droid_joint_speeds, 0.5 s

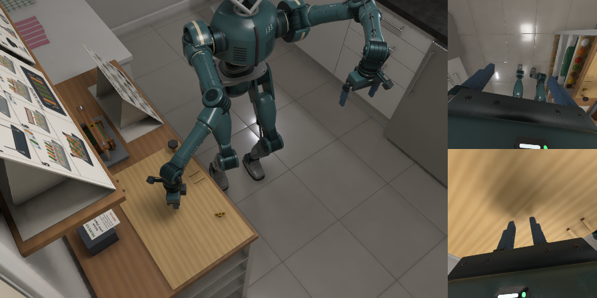R joints 90 1 115 61 77 68 52, 518 -486 57, 0 0 -100, -93 36 0, 30. L joints 129 26 -119 65 124 -97 32, 539 206 393, 0 0 -100, 0 -100 0, 110. Torso joints 406. Base. Camera 1253 -590 1403, -54 22 -81, 37 93 1

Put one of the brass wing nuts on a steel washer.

[-0.01, 0.02, 0.01, -0.01, 0.01, 0.00, -0.01, 0.72, 0.01, -0.02, 0.00, 0.01, 0.00, 0.00, 0.03, 0.00, 0.000, 0.045, 0.103, 0.299]
